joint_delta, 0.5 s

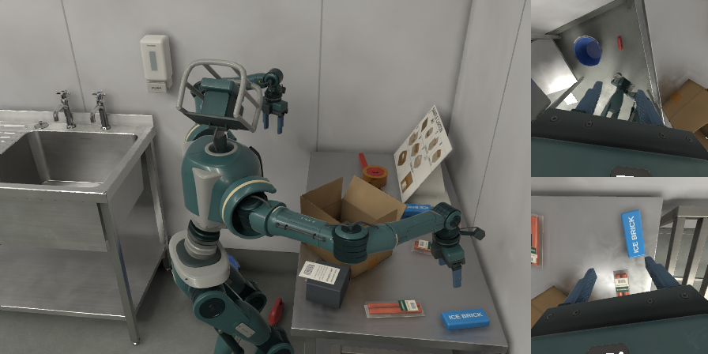R joints 104 63 -108 71 -87 76 22, 547 -494 162, 21 -5 -98, -25 -97 0, 86. L joints 140 75 -116 116 -68 107 69, 345 352 292, -3 1 -100, 48 -88 -2, 59. Torso joints 369. Base. Camera -347 -1353 1174, 31 80 -52, 93 -37 -2

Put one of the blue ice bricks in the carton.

R422463511344534433397500 B500500500
